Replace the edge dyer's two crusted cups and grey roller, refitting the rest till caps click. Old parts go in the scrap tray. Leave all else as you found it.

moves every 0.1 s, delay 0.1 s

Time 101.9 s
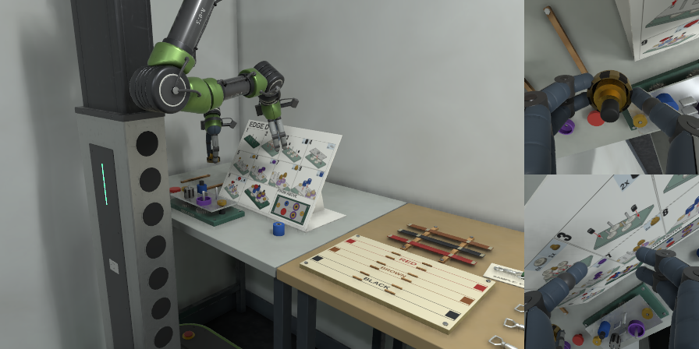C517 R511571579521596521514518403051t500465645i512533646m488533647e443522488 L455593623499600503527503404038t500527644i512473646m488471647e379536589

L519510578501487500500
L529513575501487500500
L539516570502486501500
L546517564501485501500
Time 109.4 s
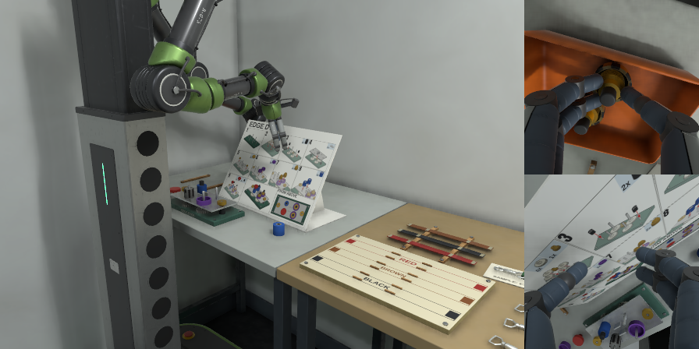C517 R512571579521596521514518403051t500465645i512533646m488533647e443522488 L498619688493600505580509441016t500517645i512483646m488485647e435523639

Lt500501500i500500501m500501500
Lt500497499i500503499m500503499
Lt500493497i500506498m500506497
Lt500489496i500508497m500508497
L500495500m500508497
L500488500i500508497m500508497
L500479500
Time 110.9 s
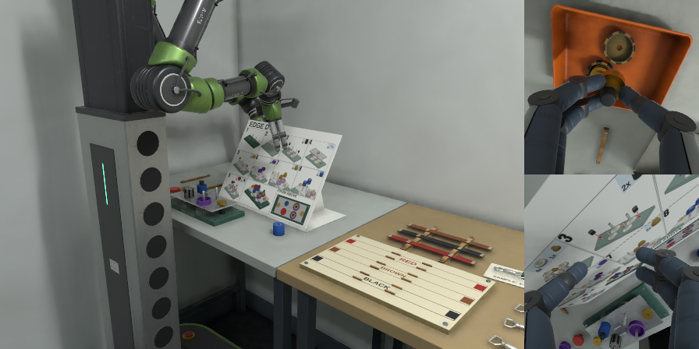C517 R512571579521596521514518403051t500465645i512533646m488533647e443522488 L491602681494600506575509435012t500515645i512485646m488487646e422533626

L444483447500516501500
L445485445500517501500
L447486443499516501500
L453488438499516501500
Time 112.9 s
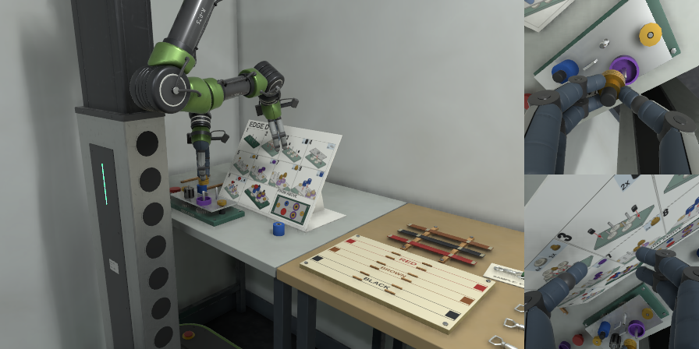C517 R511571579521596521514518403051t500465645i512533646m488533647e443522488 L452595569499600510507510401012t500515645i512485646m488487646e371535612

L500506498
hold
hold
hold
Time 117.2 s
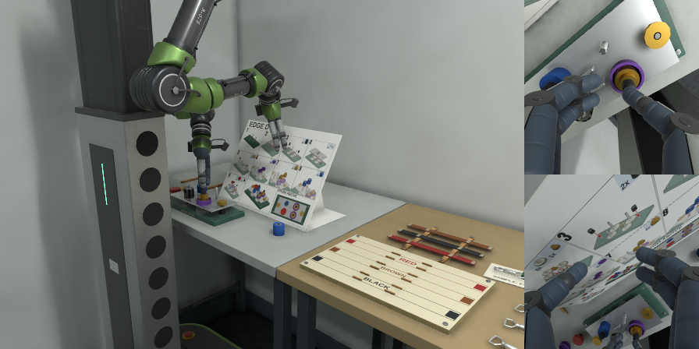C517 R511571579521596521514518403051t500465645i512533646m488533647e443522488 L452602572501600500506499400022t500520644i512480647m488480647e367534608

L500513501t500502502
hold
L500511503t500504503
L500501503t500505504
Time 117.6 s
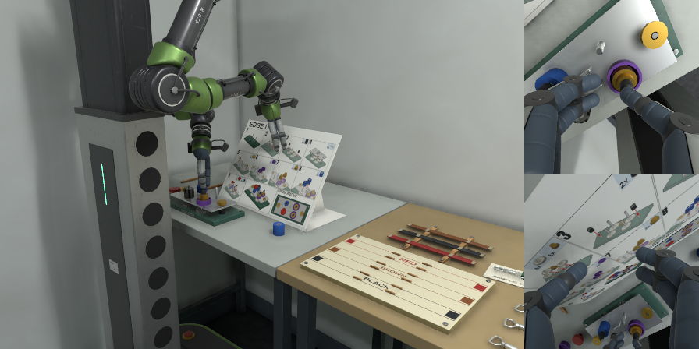C517 R511571579521596521514518403051t500465645i512533646m488533647e443522488 L452603572501600498506498400020t500518643i512480647m488480647e368534607

L499492503t500506504
L499491503t500506504
L500492501
L500496500t500499499
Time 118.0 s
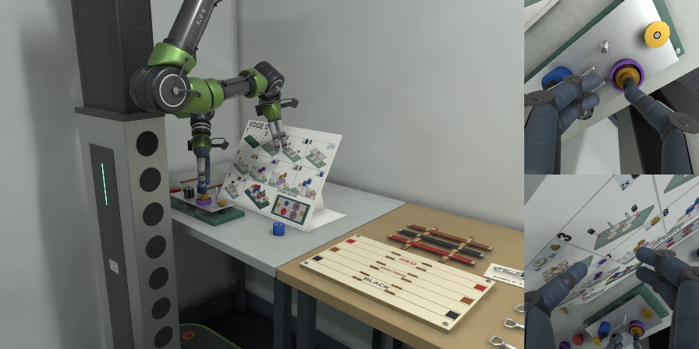C517 R511571579521596521514518403051t500465645i512533646m488533647e443523488 L452601573500600500506500400026t500523647i512480647m488480647e367534608

hold
hold
Lt500499499
R502498500499500501500 L500496501t500507499i500492500m500492500
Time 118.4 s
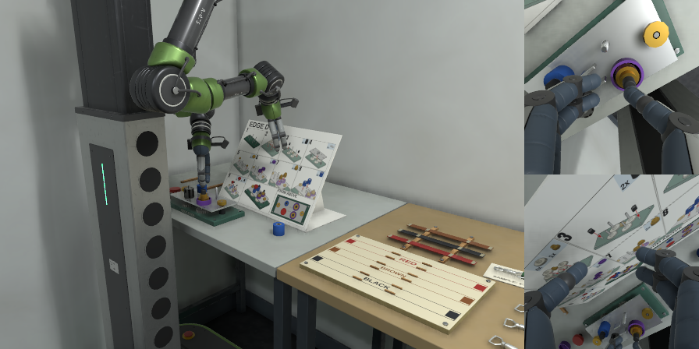C517 R511571579521596521514518403051t500465645i512533646m488533647e443522488 L452600572500600500506500400024t500522646i512480647m488480647e367534608

R504493498498500501500 L500489503500499500500t500515500i500484500m500484500
R511484496494500503500 L498483515500497499500t500515500i500484500
R518474492490500506500 L496480533500494498500
R528466488486500508500 L492482553501491497500
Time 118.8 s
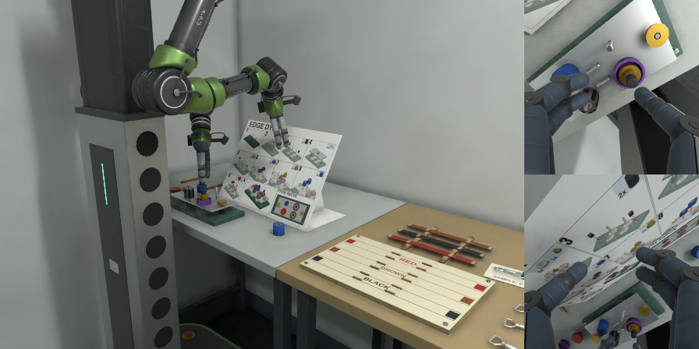C517 R513568578519597517514515402051t500465645i512533646m488533647e443524490 L452597575501600500508500400051t500535646i512467647m488467647e366533607

R537463483484501509500 L490484566502488496500m500498500
R543468473484503509500 L489485573502487496500
R545480460487506508500 L490486576503486496500
R542494451491508506500 L490487574503486496500
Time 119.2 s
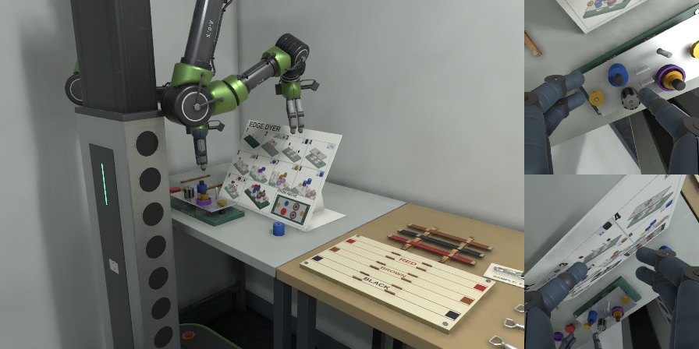C517 R525557572510600500511499401051t500465645i512533646m488533647e454534508 L448591597506600501521500402056t500537646i512464647m488464647e359530593

R537506447494509504500 L490488570504487496500
R530510454496509503500 L491490559503489496500
R521510466497507502500 L493492544503492497500
R513506480 L495495528502495499500
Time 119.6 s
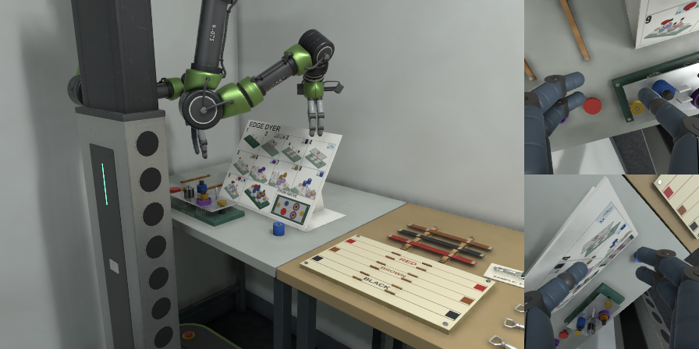C517 R538558555504600493501493400051t500465645i512533646m488533647e460537521 L445587619510599505535501406056t500537646i512464647m488464647e368530576

R506503490498502500500
L499499506
hold
hold
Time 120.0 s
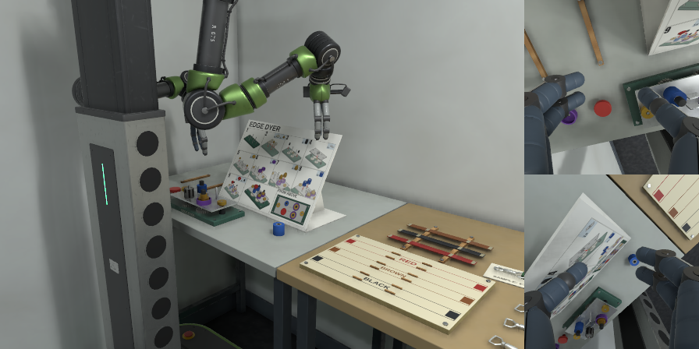C517 R540559552503600491499491400051t500465645i512533646m488533647e461537523 L444586624510599507538502408056t500537646i512464647m488464647e373532574

hold
B496501505
B483504517
B467506534
B456508545
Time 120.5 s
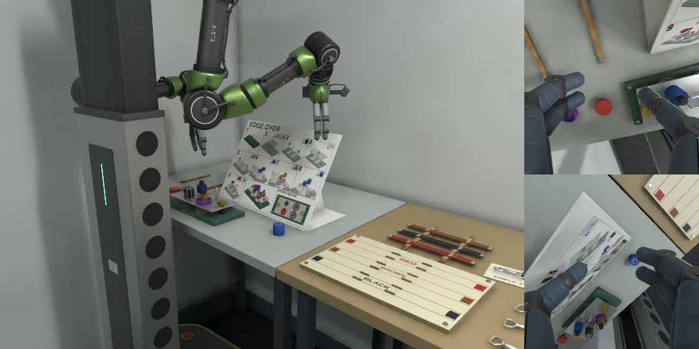C517 R539560553503600491501491400051t500465645i512533646m488533647e460537522 L442586624510599507540503408056t500537646i512464647m488464647e371532572

B456508546
B465507536
B481504519
R508504506
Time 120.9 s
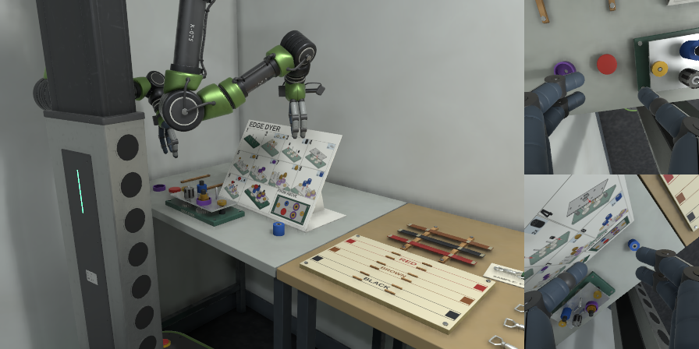C517 R521558554505600492512491401051t500465645i512533646m488533647e449537516 L416586613510599509551503414056t500537646i512464647m488464647e355531554

hold
hold
hold
hold
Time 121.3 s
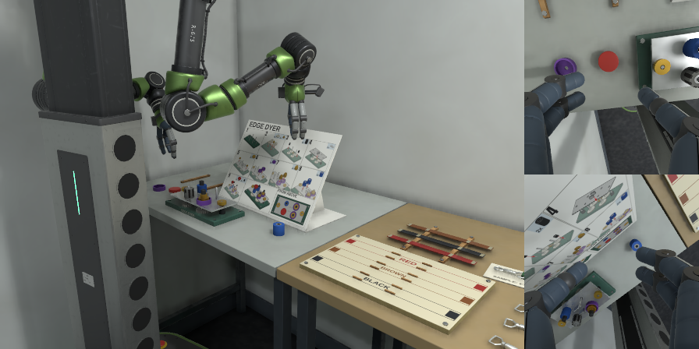C517 R524560557504600491513491401051t500465645i512533646m488533647e449537515 L418587615509599508551502414056t500537646i512464647m488464647e354532553

hold
hold
hold
hold
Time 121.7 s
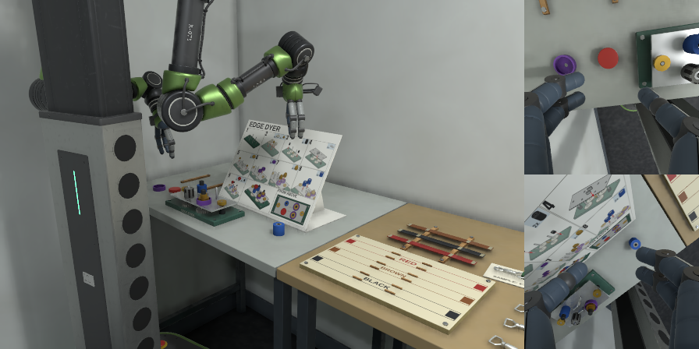C517 R521559555505600492513491401051t500465645i512533646m488533647e448537515 L416586613509599509551503414056t500537646i512464647m488464647e354531553

hold
hold
hold
R498500499 L498501499
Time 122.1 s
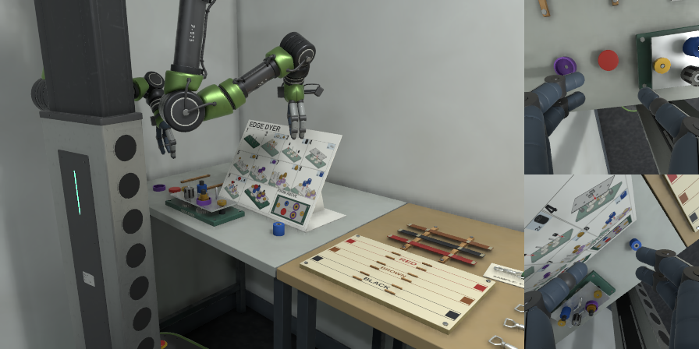C517 R523559556505600492513491401051t500465645i512533646m488533647e449537515 L417586614509599508551503414056t500537646i512464647m488464647e354532553

R499507499e500508500 L499507499e500507500
R500516499e500516500 L500516500e500516500
R500524500e500524500 L500523500e500524500
R500524500e500526500 L500524500e500526500
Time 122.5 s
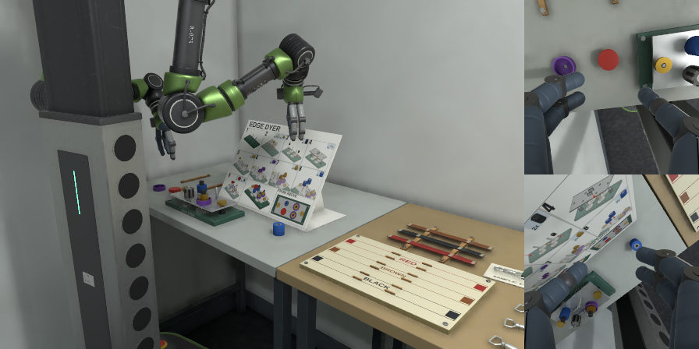C517 R522561556505600492513491401051t500465645i512533646m488533647e448539515 L417588613509599508552503414056t500537646i512464647m488464647e354533553

R499519500e501521500 L500519500e500521500
hold
L499504499
hold
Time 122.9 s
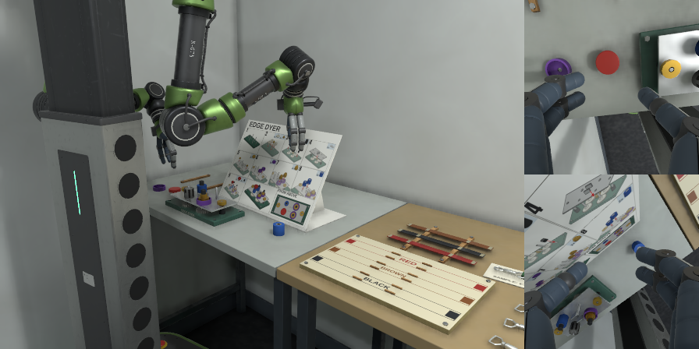C517 R522568556505600492513491401051t500465645i512533646m488533647e449546515 L417595613509599508551503414056t500537646i512464647m488464647e354541553

hold
hold
L498502504500498500500t500502500i500499500m500498500
L496505509499496501500t500510500i500490500m500490500
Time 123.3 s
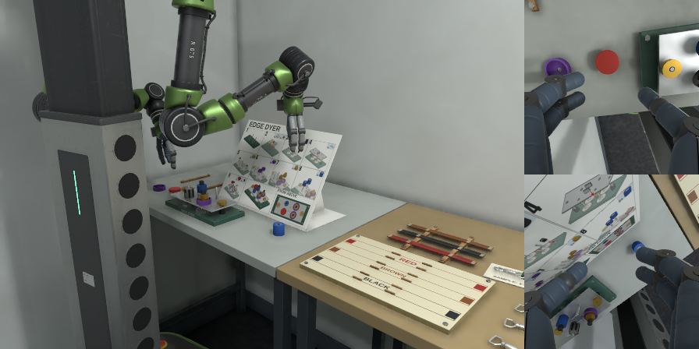C517 R522569556505600492513491401051t500465645i512533646m488533647e448546515 L417596613509599508552503414056t500537646i512464647m488464647e354541553

R500500500 L491511520498492502500
L486517529497489504500i500492500
L481523541496484505500
L477527546495481506500
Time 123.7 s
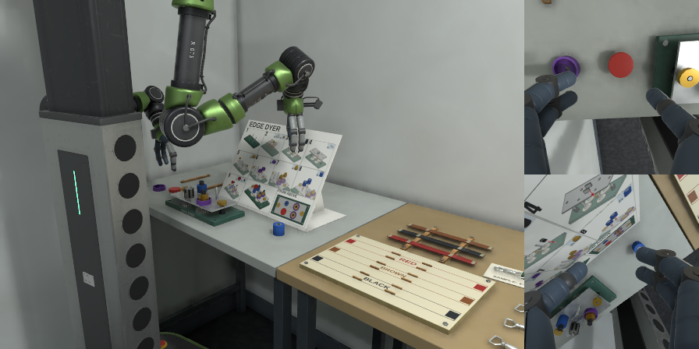C517 R522569556505600492513491401051t500465645i512533646m488533647e448546515 L414600620506600507559502420074t500547646i512455647m488455647e359542554

L473528543496479505500
L471527534497480504500
L475525521498484502500
L482524511499489501500
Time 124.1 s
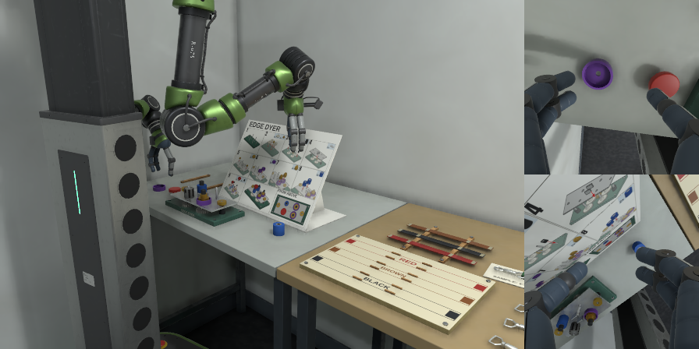C517 R522569556505600492513491401051t500465645i512533646m488533647e449546515 L404609634500600501576501435075t500547646i512454647m488454647e368545561

L491519504
L496514501
L499508500
hold
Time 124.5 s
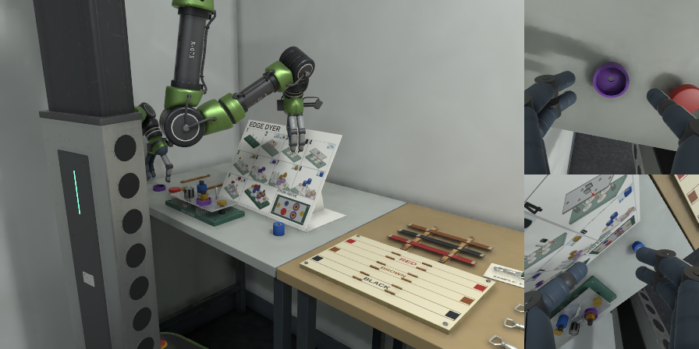C517 R522569556505600492513491401051t500465645i512533646m488533647e449546515 L401615636499600501581501441075t500547646i512454647m488454647e371546562

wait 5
L499499499
hold
hold
hold
L499507498t500496500i500504500m500504500
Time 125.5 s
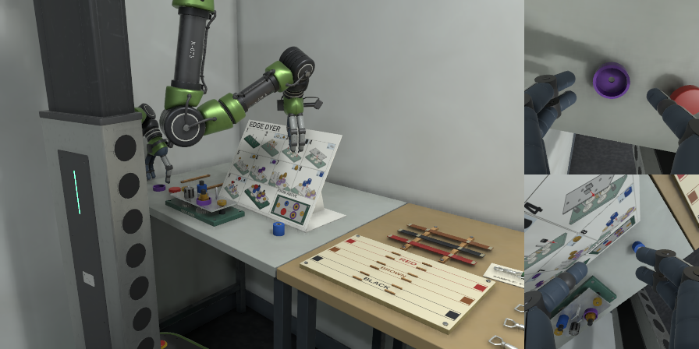C517 R522569556505600492513491401051t500465645i512533646m488533647e449546515 L401616635499600501581501441075t500547646i512454647m488454647e371546562

L498515498t500495500m500505500
L498521497i500505500
L499521498t500495500i500505500m500505500
L499515499t500495500i500505500m500505500
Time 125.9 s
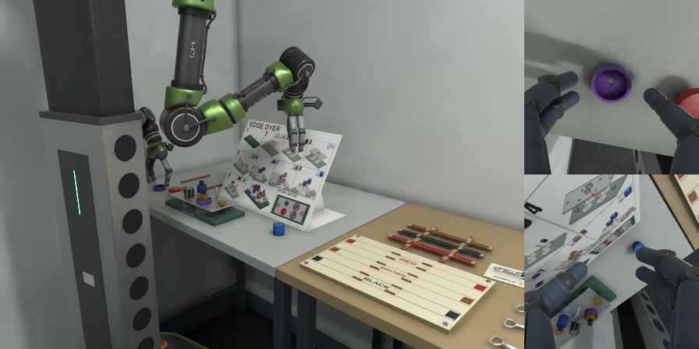C517 R522569556505600492513491401051t500465645i512533646m488533647e449547515 L401620635499600501581501441068t500543646i512458647m488458647e371546562

Lt500495500i500505500m500505500
Lt500495500i500505500m500505500
Lt500495500i500505500m500505500
L500500499t500495500i500505500m500505500
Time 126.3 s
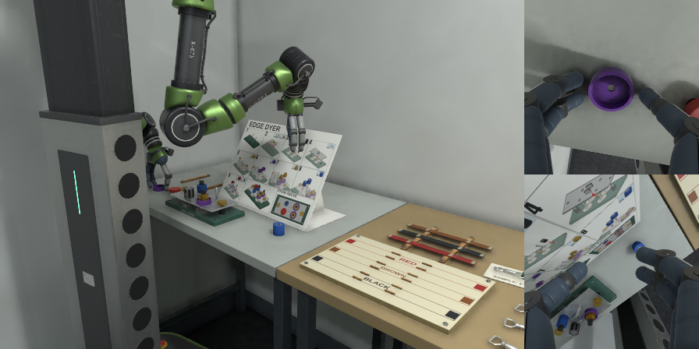C517 R522569556505600492513491401051t500465645i512533646m488533647e449546515 L401624635499600501581501441057t500538646i512463647m488463647e371546563

Lt500495500i500505500m500505500
Lt500495500i500506500m500505500
Lt500495500i500506500m500505500
Lt500495500i500506500m500506500
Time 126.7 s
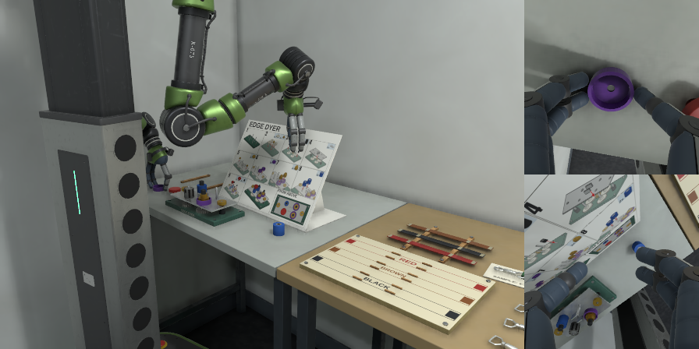C517 R522569556505600492513491401051t500465645i512533646m488533647e449546515 L401624635499600501581501441046t500532646i512469647m488469647e371546563

L500499500t500499500i500501500m500506500
L500493500t500495499i500504499m500503499
L502486498t500489497i500508498m500506498
L508479493500504500500t500486496i500509497m500508497
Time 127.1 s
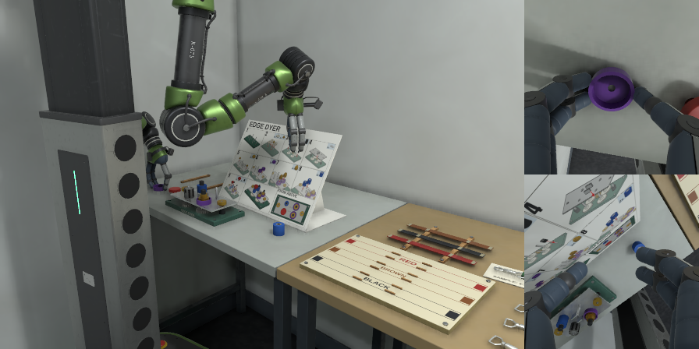C517 R522569556505600492513491401051t500465645i512533646m488533647e449547515 L401623635499600501581501441042t500531646i512471647m488472647e371546563

L517475485500508500500t500489497i500508498m500507498
L530472474500515500500t500489497i500509498m500508498
L540470463499519500500t500488497i500511498m500510498
L547470455499522500500t500487497
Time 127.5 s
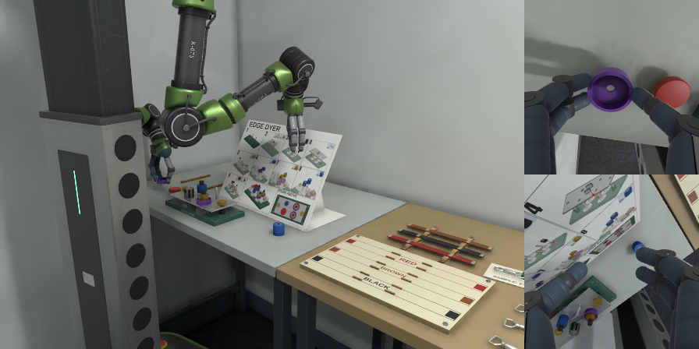C517 R522569556505600492513491401051t500465645i512533646m488533647e449546515 L407614630499600501574502433040t500529645i512471647m488471647e368545560

L549472450499523500500
L550473447500524499500
L551474446500524499500
L551475446499524499500
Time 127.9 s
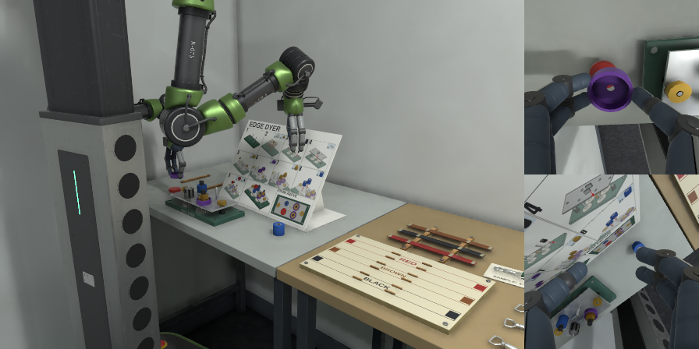C517 R522569556505600492513491401051t500465645i512533646m488533647e449547515 L424605613498600502553502415040t500529645i512471647m488471647e358545563

L552477446499524499500
L552481445499524499500
L553485444499524499500
L553491445499523499500
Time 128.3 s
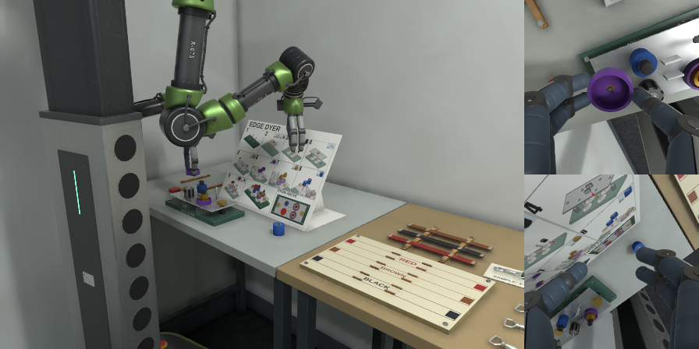C517 R522569556505600492513491401051t500465645i512533646m488533647e449546515 L442598596499600502528503404040t500529645i512471647m488471647e358547575

L551496447499522499500
L542503456499519500500
L532509466499514500500
L518512480499508500500
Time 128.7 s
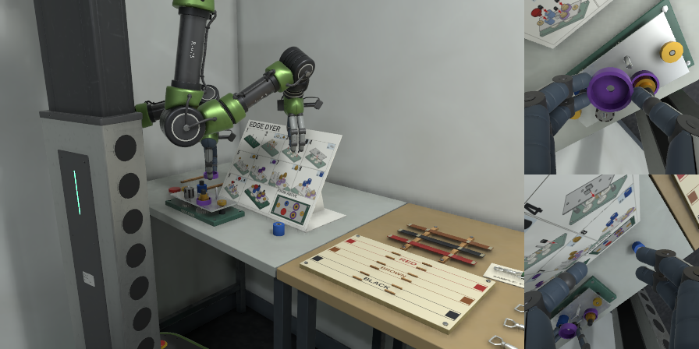C517 R522569556505600492513491401051t500465645i512533646m488533647e449546515 L458597579500600502503502400040t500529645i512471647m488471647e371548583

L509512491499504499500
hold
hold
hold
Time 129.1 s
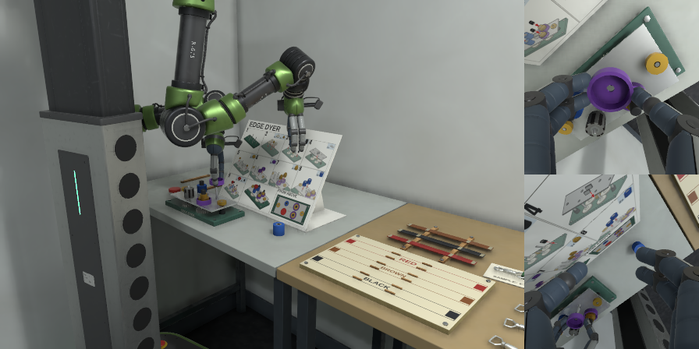C517 R522569556505600492513491401051t500465645i512533646m488533647e449546515 L462600576500600502498502400040t500529645i512471647m488471647e376549584

hold
L499502499
L498504498
L498506498
L498507498
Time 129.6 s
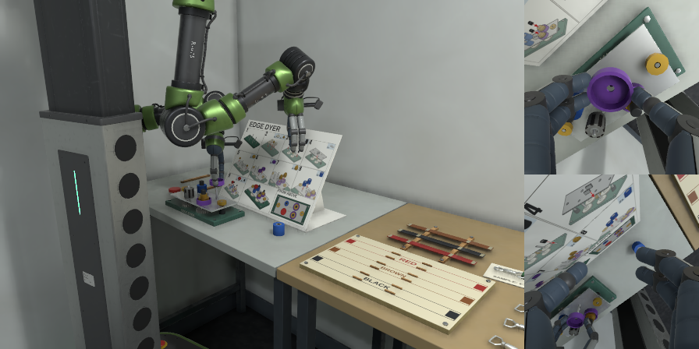C517 R522569556505600492513491401051t500465645i512533646m488533647e449546515 L462601576500600502498502400040t500529645i512471647m488471647e376549584

L498507499
L498509499
L499512500
L499516500
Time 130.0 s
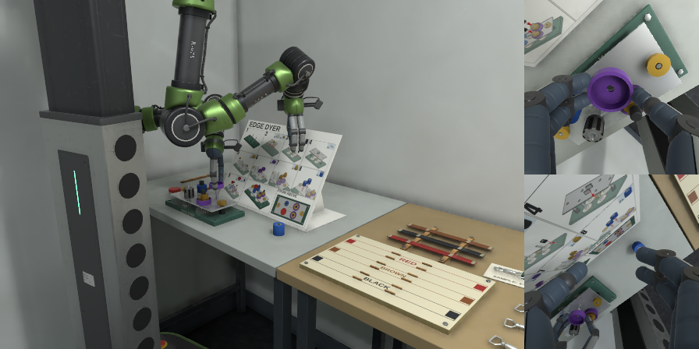C517 R522569556505600492513491401051t500465645i512533646m488533647e449546515 L462603575500600502498502400040t500529645i512471647m488471647e376549584

L499520500
L499522499
L499519499
L499514499
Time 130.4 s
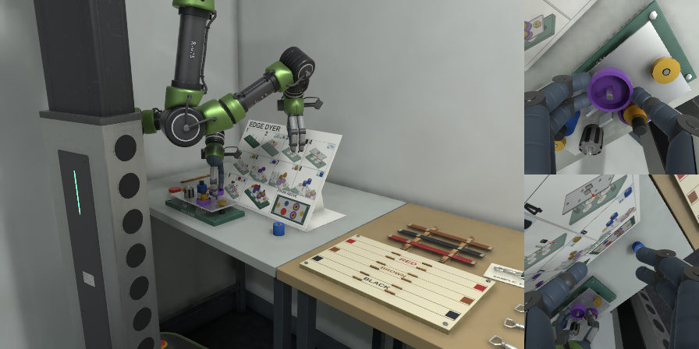C517 R522569556505600492513491401051t500465645i512533646m488533647e449546515 L461610576500600501498501400040t500529645i512471647m488471647e376549584

L499508500
hold
hold
hold
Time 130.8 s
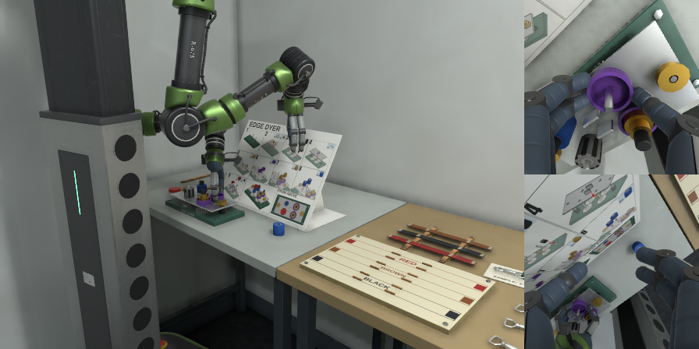C517 R522569556505600492513491401051t500465645i512533646m488533647e449546515 L462613575500600502498502400040t500528645i512471647m488471647e376548584

R502501495500502501500 Lt500494499i500506499m500505499
R507502489500505502500 L499502500t500501500i500501500m500501500
R515505478500510504500 L499501500t500502500i500498500m500498500
R523507468499514505500 L499500500t500503500i500497500m500497500
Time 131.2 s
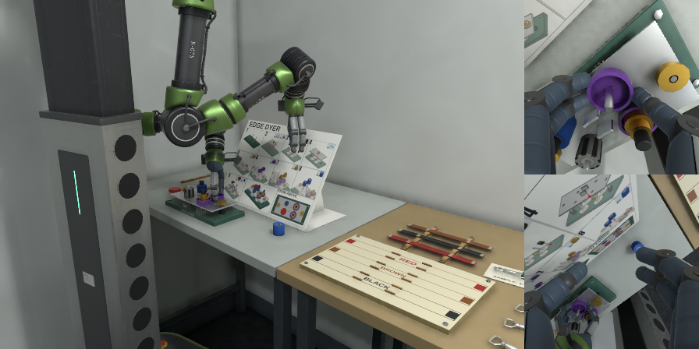C517 R523569554503600492511491401051t500465645i512533646m488533647e449547516 L461613576500600502498502400041t500529645i512471647m488471647e376548584

R532510457499520507500 L499494499t500503500i500496500m500496500
R539513449499523509500 L499487500t500504500
R546515446500525511500 L497477501500499500500
R551517447500524512500 L493469505501497499500
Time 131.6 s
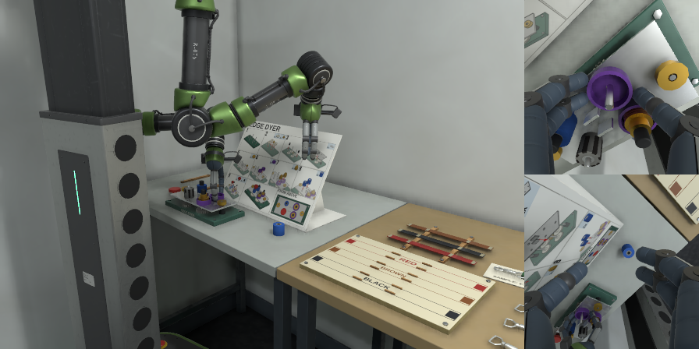C517 R533572542494599491492491401051t500465645i512533646m488533647e456548521 L461612576500600501498501400048t500532645i512467647m488467647e376549584

R557519453500521513500 L481463513501493498500
R561519460501518513500 L469460522502489496500
R564518464501514514500 L457461529502486495500
R565516466501510515500 L450462532502485495500
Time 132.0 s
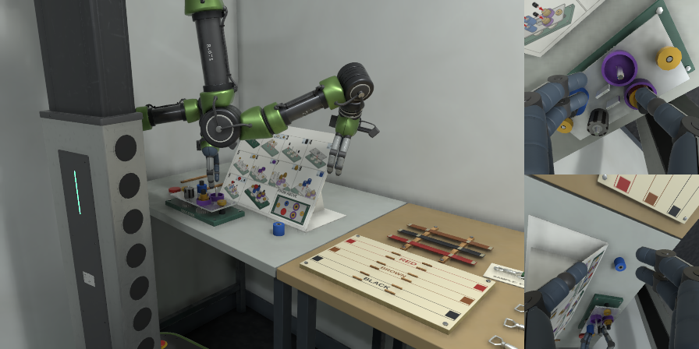C517 R551579526477597496468488406051t500465645i512533646m488533647e477548521 L457601579502600502505502400050t500534645i512466647m488467647e369548583

R565512466502506516500 L448464532503485495500
R564510466502504516500 L449465531503485495500
R559507468502502515500 L454468528503486495500
R552505471502500513500 L458472525503488496500
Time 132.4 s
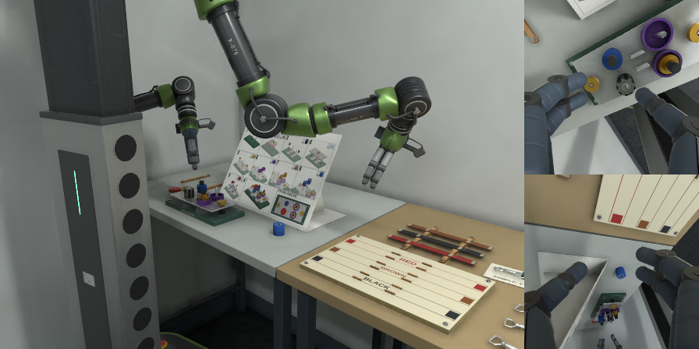C517 R573584515458591501462483409051t500465645i512533646m488533647e506540514 L441588590508600506522504403050t500534645i512466647m488467647e352545575

R540502476501499510500 L467478520503491497500
R527501483501499507500 L475484515503493498500
R515500491500500504500 L485491509
R506500496500500502500
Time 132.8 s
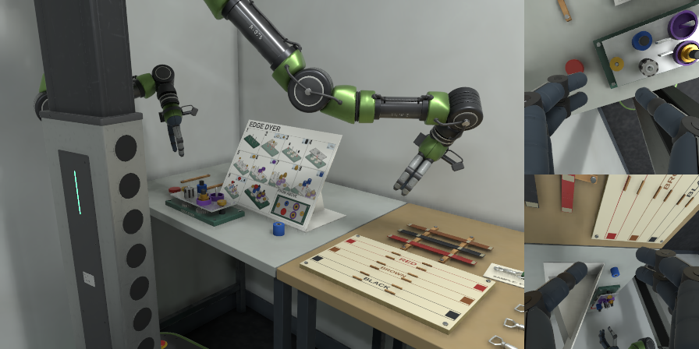C517 R589585507445584503465480409051t500465645i512533646m488533647e529523508 L429580597512599510534505406050t500534645i512466647m488467647e344541565

L496498502
hold
hold
hold
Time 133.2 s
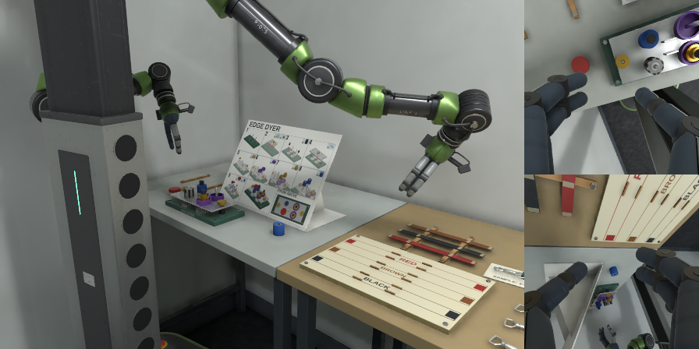C517 R591586506444583503465479409051t500465645i512533646m488533647e533519507 L427579598512599511536506407050t500534645i512466647m488467647e343541563

hold
hold
R497498500 L498501500
hold
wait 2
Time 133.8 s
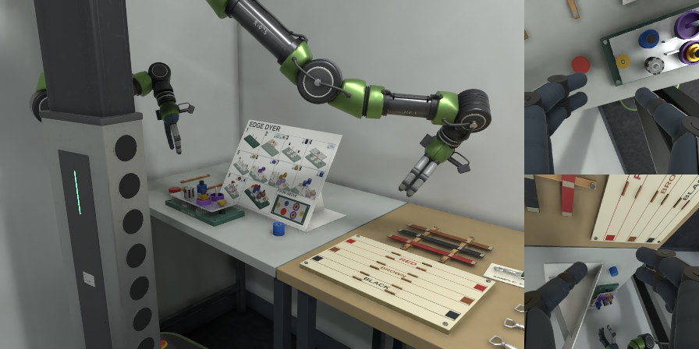C517 R590586506444583503465479409051t500465645i512533646m488533647e533520507 L427579598512599511535506407050t500534645i512466647m488467647e343541563

hold
R498500500 L498501500
R498505500e500507500 L498506500e501507500
R498514500e500516500 L498515500e501516500
R499523500e501523499 L499524500e501524501
